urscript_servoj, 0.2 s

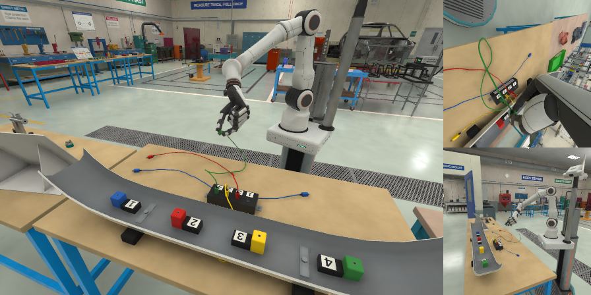R joints 29 1 122 38 63 144, 593 -113 238, 85 -6 -53, -23 85 -47, 0, tips 21 52 176, 23 81 178, 10 64 89, -14 61 79, -31 60 72. Torso joints 564. Base. Camera 1200 372 580, -68 -55 -48, -63 77 2
servoj([0.5124, 0.0124, 2.1372, 0.6696, 1.1047, 2.5192])
rq_move(255)
set_thumb([0.021, 0.052, 0.176])
set_index([0.023, 0.081, 0.178])
set_middle([0.010, 0.064, 0.089])
set_ring([-0.014, 0.061, 0.079])
set_little([-0.031, 0.060, 0.072])
set_torso([0.564])
set_base([0.000, 0.000, 0.0000])

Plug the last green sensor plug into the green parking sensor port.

servoj([0.4428, 0.0158, 2.0674, 0.5467, 1.1500, 2.5209])
set_thumb([0.023, 0.070, 0.170])
set_index([0.026, 0.064, 0.171])
set_middle([0.010, 0.063, 0.089])
set_ring([-0.014, 0.060, 0.079])
